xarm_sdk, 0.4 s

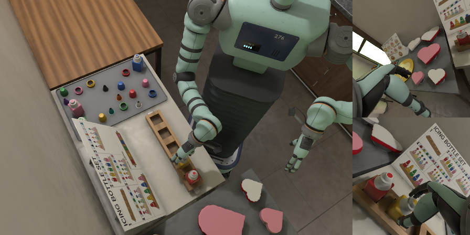R 455 -146 90, 0 0 -100, 75 -66 0, 54, tips 12 6 105, 18 72 105, 3 73 106. L 374 210 245, 0 0 -100, -100 0 0, 81, tips 13 10 103, 18 -89 104, 3 -90 105. Base. Camera 800 -135 1137, -44 -8 -90, -31 95 7
right.set_servo_cartesian([454.7, -146.0, 89.8, -180.0, -0.1, 48.7])
right.set_gripper_position(571)
right.move_thumb(12.4, 5.7, 104.5)
right.move_index(17.7, 72.2, 105.3)
right.move_middle(3.4, 72.6, 105.7)
left.set_servo_cartesian([374.4, 210.3, 244.6, 179.9, -0.1, -89.9])
left.set_gripper_position(850)
left.move_thumb(12.7, 10.3, 103.3)
left.move_index(17.8, -89.1, 104.3)
left.move_middle(3.4, -89.6, 105.2)
base.move(0.0, 0.0, 0.0)

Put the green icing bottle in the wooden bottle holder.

right.set_servo_cartesian([436.9, -170.1, 137.7, -180.0, 0.0, 48.6])
right.set_gripper_position(572)
right.move_thumb(12.5, 5.5, 104.5)
right.move_index(17.7, 72.3, 105.3)
right.move_middle(3.4, 72.8, 105.7)
left.set_servo_cartesian([374.4, 210.7, 244.5, 179.9, 0.0, -89.9])
base.move(0.2, 0.1, 0.0)
